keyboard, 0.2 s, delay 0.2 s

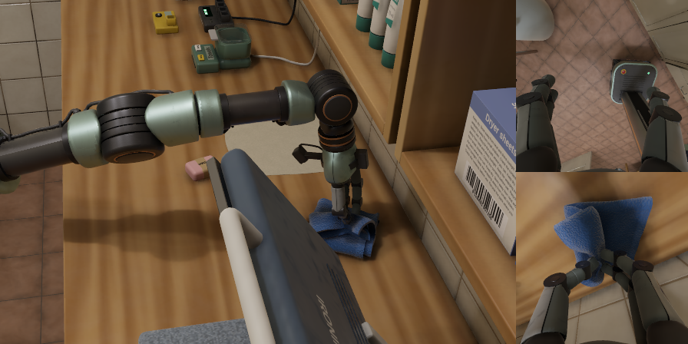R 184 856 1025, 21 98 -2, 33 -5 94, 2, tips 0 -13 145, 12 6 147, -12 6 148. L -812 899 1530, 0 100 0, 84 0 -55, 126, tips 0 75 145, 12 -74 147, -12 -74 147. Camera 917, 2 60 80, 100 -3 0

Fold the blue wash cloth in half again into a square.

R> d3 f7 w7 k1 x2 L> s1
